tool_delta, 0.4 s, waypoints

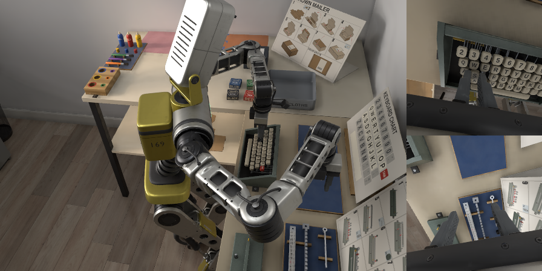R 270 870 678, 0 100 0, 98 0 -20, 60. L 157 981 1031, 0 100 0, -20 0 -98, 14. Base. Camera 1051, -5 69 72, 100 7 0

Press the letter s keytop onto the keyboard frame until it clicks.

R500500500 L500500504500500500486 B500500500
